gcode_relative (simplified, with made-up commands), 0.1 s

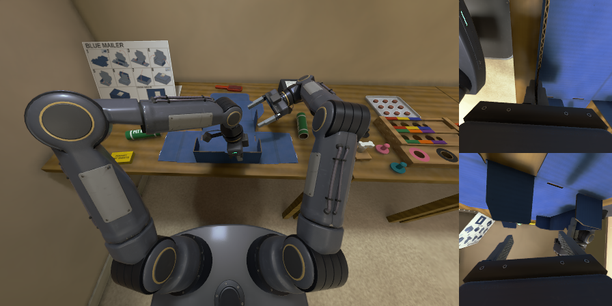R 565 -112 116, -25 87 -42, -92 -35 -17, 95. L 397 -41 48, 1 -21 -98, 100 -2 1, 2. Base. Head 0 53. Camera 47 -1 542, 60 0 -80, 0 -100 0

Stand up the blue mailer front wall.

T1 G91 G1 X14.7 Y0.9 Z-9.2 A2.4 B3.3 C-5.5 S95.1
T2 G91 G1 X0.0 Y0.0 Z0.0 A0.0 B0.0 C0.0 S0.2
